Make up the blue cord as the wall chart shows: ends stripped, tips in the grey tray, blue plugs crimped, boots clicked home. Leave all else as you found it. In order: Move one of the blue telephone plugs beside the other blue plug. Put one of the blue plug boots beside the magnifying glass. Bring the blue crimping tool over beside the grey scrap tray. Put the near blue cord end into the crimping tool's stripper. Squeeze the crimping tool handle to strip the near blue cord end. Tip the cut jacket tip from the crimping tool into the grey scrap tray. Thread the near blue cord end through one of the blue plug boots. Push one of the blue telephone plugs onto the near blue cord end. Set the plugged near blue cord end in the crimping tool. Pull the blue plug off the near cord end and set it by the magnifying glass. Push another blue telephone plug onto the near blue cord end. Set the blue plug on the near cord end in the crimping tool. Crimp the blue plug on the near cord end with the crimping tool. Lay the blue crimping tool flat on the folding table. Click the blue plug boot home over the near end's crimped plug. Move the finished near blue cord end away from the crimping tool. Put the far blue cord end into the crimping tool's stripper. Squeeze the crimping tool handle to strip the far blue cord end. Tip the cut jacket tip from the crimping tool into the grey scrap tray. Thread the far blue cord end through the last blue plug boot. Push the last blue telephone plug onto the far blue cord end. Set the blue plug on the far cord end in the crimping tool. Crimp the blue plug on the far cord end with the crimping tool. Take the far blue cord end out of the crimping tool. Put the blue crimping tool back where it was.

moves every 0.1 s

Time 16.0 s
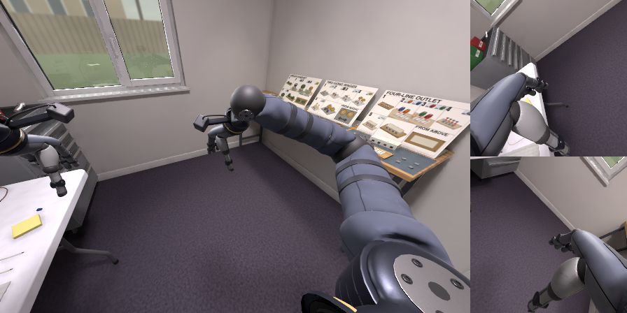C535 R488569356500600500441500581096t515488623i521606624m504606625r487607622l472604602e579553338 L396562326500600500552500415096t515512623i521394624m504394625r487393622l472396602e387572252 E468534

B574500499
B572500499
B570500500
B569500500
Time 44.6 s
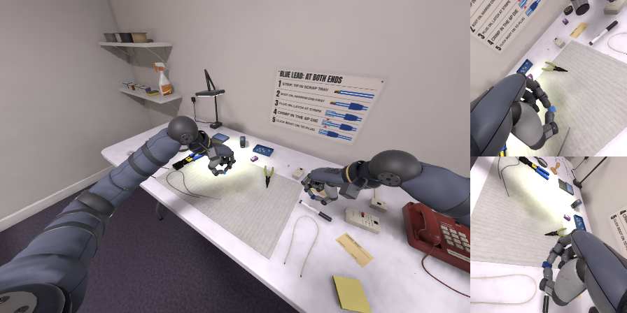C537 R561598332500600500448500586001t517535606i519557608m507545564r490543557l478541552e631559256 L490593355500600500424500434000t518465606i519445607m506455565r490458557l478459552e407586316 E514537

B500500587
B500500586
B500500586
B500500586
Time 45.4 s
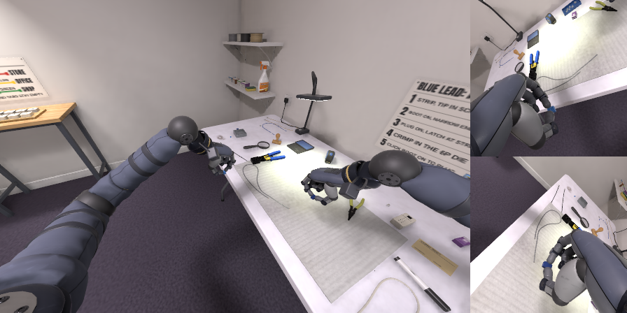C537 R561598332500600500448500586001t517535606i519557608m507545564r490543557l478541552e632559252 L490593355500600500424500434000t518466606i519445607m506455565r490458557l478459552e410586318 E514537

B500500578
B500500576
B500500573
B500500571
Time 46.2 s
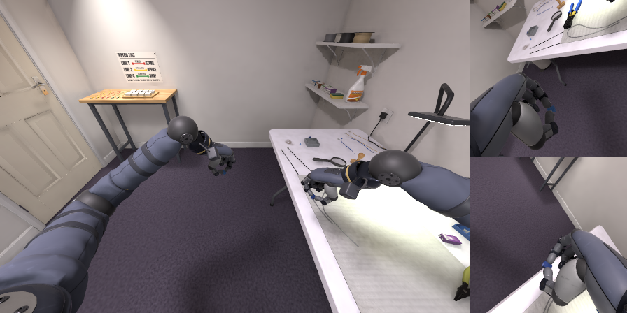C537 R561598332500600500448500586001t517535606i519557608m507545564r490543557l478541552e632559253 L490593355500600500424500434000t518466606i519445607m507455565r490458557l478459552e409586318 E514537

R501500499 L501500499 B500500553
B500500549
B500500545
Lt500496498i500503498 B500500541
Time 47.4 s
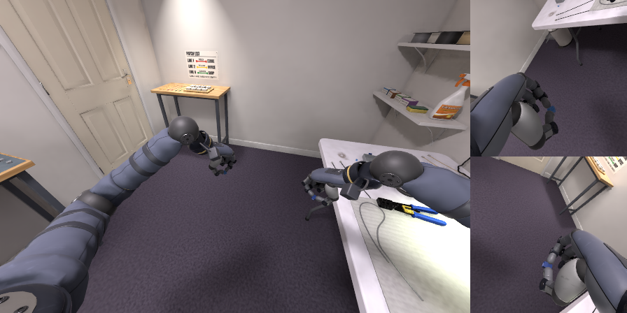C537 R562598332500600500448500586001t517535606i519557607m507545564r490543557l478541552e631559255 L490593355500600500424500434000t518465606i519445607m507455565r490458557l478459552e408586316 E514537

B503500500
L500500500500501500500 B509500500
B515500500
B519500499
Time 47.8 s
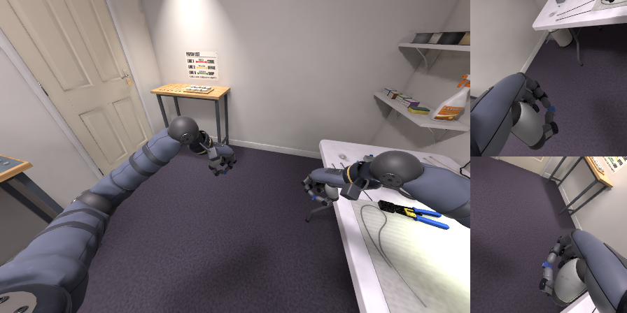C537 R562598332500600500449500586001t517535606i519557607m507545564r490543557l478541552e631559255 L490592355500600500424500435000t518465606i519445607m507455565r490458557l478459552e407586315 E514537

B524500499
B530500499
B535500500
B539500500
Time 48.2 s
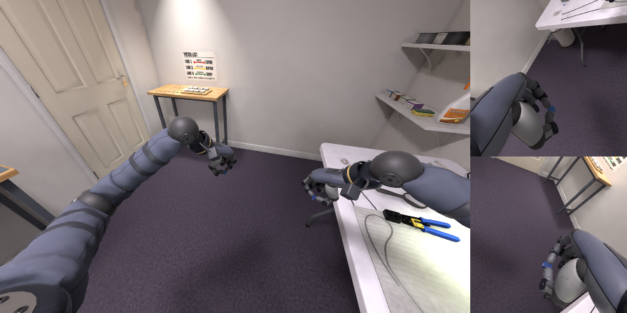C537 R562598332500600500449500586001t517535606i519557607m507545564r490543557l478541552e631559254 L490592355500600500424500435000t518465606i519445607m507455565r490458557l478459552e407586314 E514537

B544500500
B549500499
B552500499
B556500500
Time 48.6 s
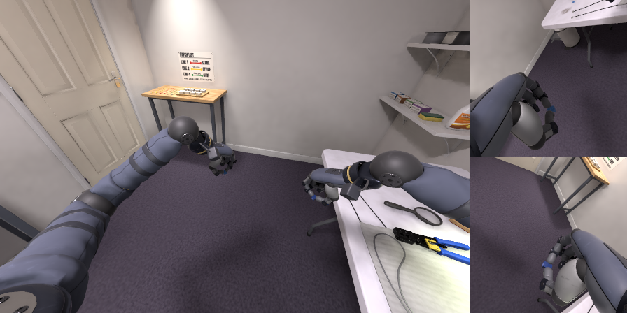C537 R562598332500600500448500586001t517535606i519557607m507545564r490543557l478541552e630559253 L490593355500600500424500435000t518465606i519445607m507455565r490458557l478459552e407586313 E514537

B559500500
B562500500
B565500500
B568500500
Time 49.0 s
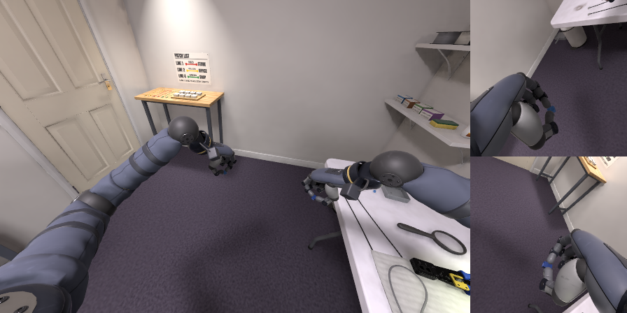C537 R562598332500600500448500586001t517535606i519557607m507545564r490543557l478541552e630559252 L490592355500600500424500435000t518465606i519445607m507455565r490458557l478459552e407586313 E514537

B570500499
B571500499
B573500499
B574500500
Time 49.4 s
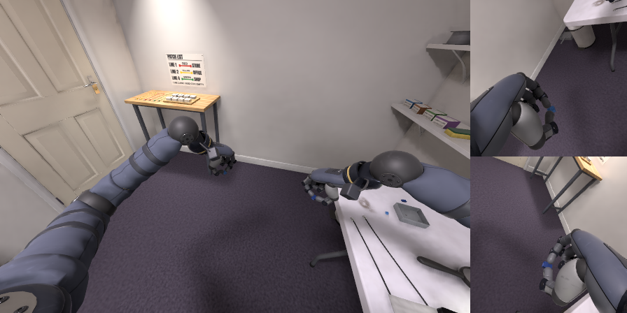C537 R562598332500600500448500586001t517535606i519557607m507545564r490543557l478541552e630559252 L490592355500600500424500435000t518465606i519445607m507455565r490458557l478459552e407586312 E514537

B574500500
B574500500
B573500499
B573500499
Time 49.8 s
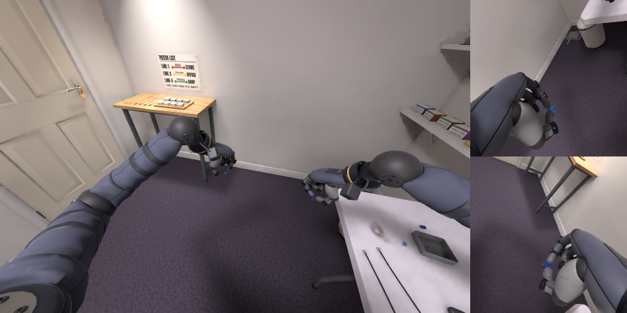C537 R562598332500600500448500586001t517535606i519557607m507545564r490543557l478541552e630559252 L490593355500600500424500435000t518465606i519445607m507455565r490458557l478459552e407586312 E514537

B572500499
B570500500
B568500500
B566500500
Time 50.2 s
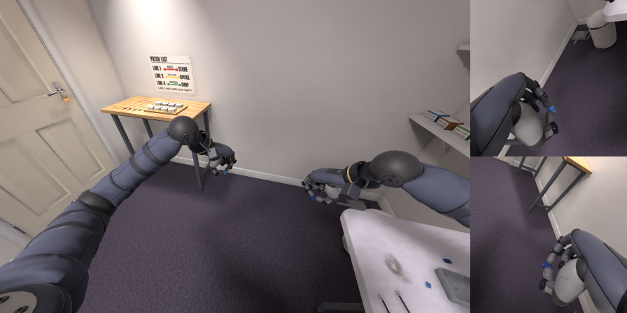C537 R562598332500600500448500586001t517535606i519557607m507545564r490543557l478541552e630559252 L490593355500600500424500435000t518465606i519445607m507455565r490458557l478459552e407586312 E514537

B564500500
B561500500
B557500499
B553500499
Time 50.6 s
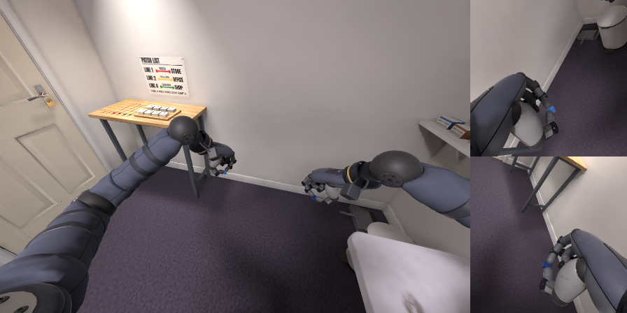C537 R562598332500600500448500586001t517535606i519557607m507545564r490543557l478541552e630559252 L490593355500600500424500435000t518465606i519445607m507455565r490458557l478459552e407586313 E514537

B550500500
R500499499 B546500500
B541500500
B536500500
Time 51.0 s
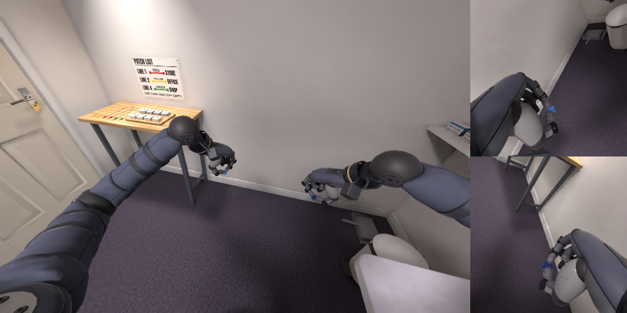C537 R562598332500600500448500586001t517535606i519557607m507545564r490543557l478541552e631559253 L490593355500600500424500435000t518465606i519445607m507455565r490458557l478459552e407586313 E514537

B532500500
B527500499
B522500500
B516500500
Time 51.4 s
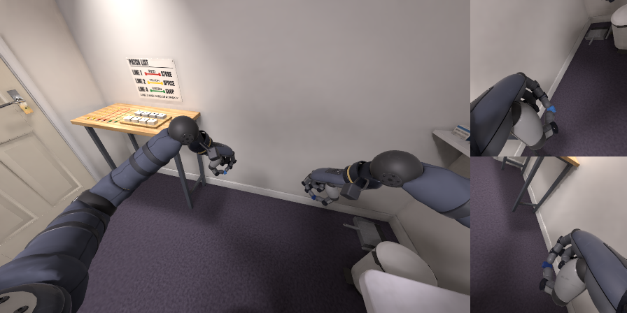C537 R562598332500600500448500586001t517535606i519557607m507545564r490543557l478541552e631559254 L490593355500600500424500435000t518465606i519445607m507455565r490458557l478459552e407586315 E514537

B511500500
hold
B501500497
B500500490
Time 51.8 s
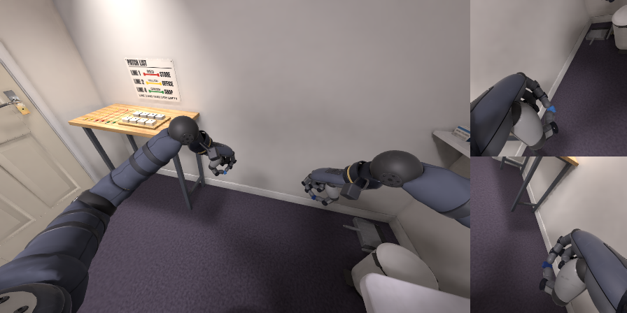C537 R562598332500600500448500586001t517535606i519557607m507545564r490543557l478541552e631559256 L490593355500600500424500435000t518465606i519445607m507455565r490458557l478459552e407586316 E514537

B500500479
L502500500 B500500467
R502500500 B500500457
R502500499500501500500 B500500449
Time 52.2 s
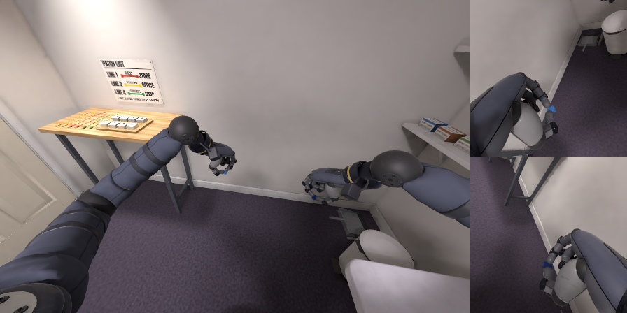C537 R562598332500600500449500586001t517535606i519557607m507545564r490543557l478541552e631559258 L490593355500600500424500435000t518465606i519445607m507455565r490458557l478459552e406586314 E514537

B500500442
B500500435
L501500500 B500500429
R501500499 B500500424
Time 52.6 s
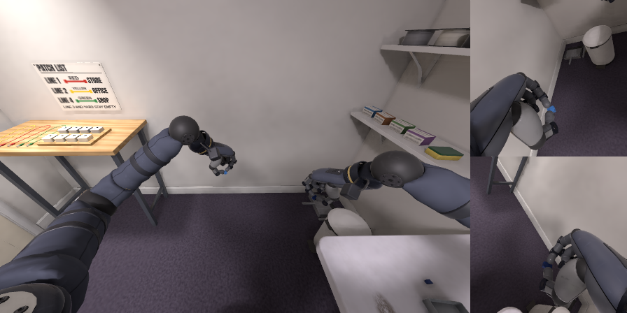C537 R562598332500600500449500586001t517535606i519557607m507545564r490543557l478541552e630559259 L491593355500600500424500435000t518465606i519445607m507455565r490458557l478459552e405586313 E514537

B500500422
B500500421
B500500421
Li501503499 B500500422
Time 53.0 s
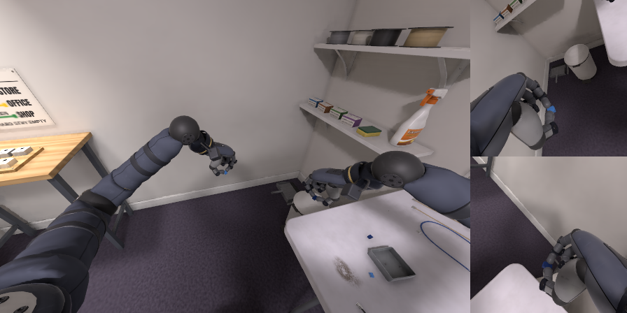C537 R562598332500600500449500586001t517535606i519557607m507545564r490543557l478541552e630559259 L491593355500600500424500435000t518465606i519445607m507455565r490458557l478459552e405586313 E514537

B500500426
B500500431
B500500437
B500500443
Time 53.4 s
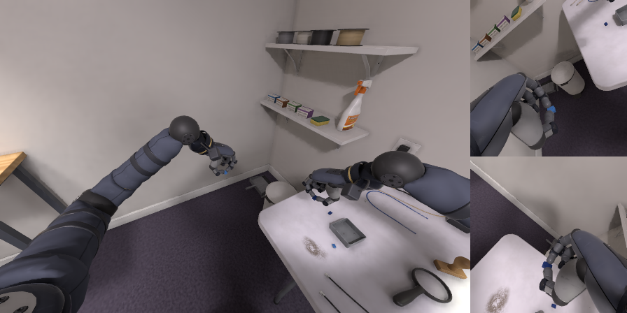C537 R562598332500600500449500586001t517535606i519557607m507545564r490543557l478541552e630559258 L491593355500600500424500435000t518465606i519444608m506455565r490458557l478459552e406586314 E514537

B500500452
R499500500 L499500500 B500500461
B500500471
R498500501 L498500500 B500500482
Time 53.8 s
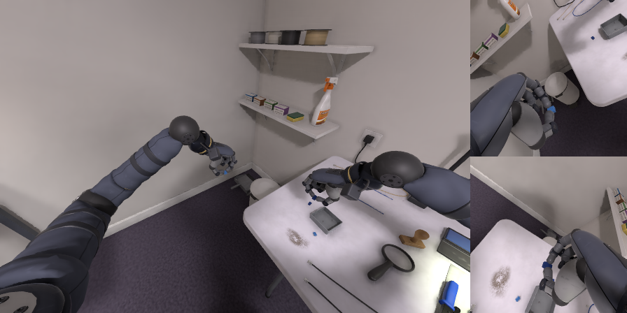C537 R562598332500600500449500586001t517535606i519557607m507545564r490543557l478541552e631559256 L490593355500600500424500435000t518465606i519444608m506455565r490458557l478459552e407586316 E514537

B500500492
L498500500
R499499500
hold
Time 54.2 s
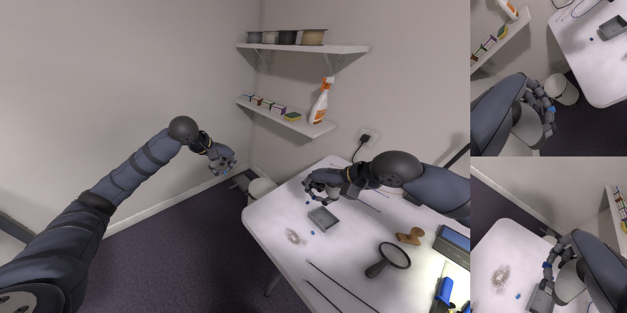C537 R562598332500600500449500586001t517535606i519557607m507545564r490543557l478541552e631559256 L490593355500600500424500435000t518465606i519444608m506455565r490458557l478459552e408586316 E514537

hold
Rt501503499
hold
R500500500
